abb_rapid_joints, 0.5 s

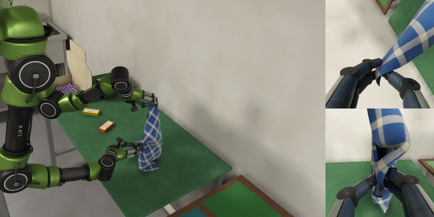R joints 2 -22 97 94 -50 -9, 510 -133 186, 98 12 -14, 13 -99 1, 0, tips 0 -6 145, 12 4 147, -12 5 146. L joints -44 23 103 -31 -109 -6, 602 -123 387, 85 -23 -47, -26 60 -76, 0, tips 0 3 145, 12 -4 146, -12 -3 147. Torso joints 813. Base. Camera -82 -1055 1071, 53 67 -52, 81 -57 9
T_ROB_R: MoveAbsJ [2.5,-21.6,96.9,94.1,-49.8,-8.9], vmax, fine, tool0;
T_ROB_R: g_MoveTo 0.0;
T_ROB_R: Set_thumb [0.0,-5.6,145.3];
T_ROB_R: Set_index [11.5,4.1,147.0];
T_ROB_R: Set_middle [-11.5,4.9,146.4];
T_ROB_L: MoveAbsJ [-43.6,23.3,102.9,-30.7,-109.4,-6.4], vmax, fine, tool0;
T_ROB_L: g_MoveTo 0.0;
T_ROB_L: Set_thumb [0.0,2.7,145.3];
T_ROB_L: Set_index [11.5,-3.8,146.4];
T_ROB_L: Set_middle [-11.5,-2.5,146.7];
Set_torso [812.6];
Set_base [0.0,0.0,0.0];

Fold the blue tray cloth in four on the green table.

T_ROB_R: MoveAbsJ [5.2,-27.5,111.3,79.5,-56.7,13.2], vmax, fine, tool0;
T_ROB_R: Set_thumb [0.0,22.7,126.5];
T_ROB_R: Set_index [11.5,-19.6,133.5];
T_ROB_R: Set_middle [-11.5,-17.1,134.4];
T_ROB_L: MoveAbsJ [-44.6,25.9,96.4,-41.6,-109.4,-19.7], vmax, fine, tool0;
T_ROB_L: Set_thumb [0.0,-25.5,125.6];
T_ROB_L: Set_index [11.5,19.9,133.6];
T_ROB_L: Set_middle [-11.5,20.7,132.8];
Set_base [0.0,0.1,0.0];
